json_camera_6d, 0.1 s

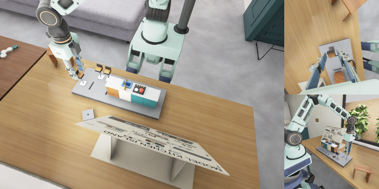R -299 -108 712, -6 53 85, 30 -80 52, 44. Base. Camera 679, 6 -53 -85
{"arm": {"position": [-0.299, -0.108, 0.712], "rotation": [-0.953, -0.283, 0.109, 0.297, -0.802, 0.518], "gripper": 0.044}, "base": [0.000, 0.000, 0.000]}

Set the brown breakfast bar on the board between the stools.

{"arm": {"position": [-0.317, -0.141, 0.694], "rotation": [-0.967, -0.240, 0.082, 0.247, -0.816, 0.523], "gripper": 0.054}, "base": [0.000, 0.000, 0.000]}
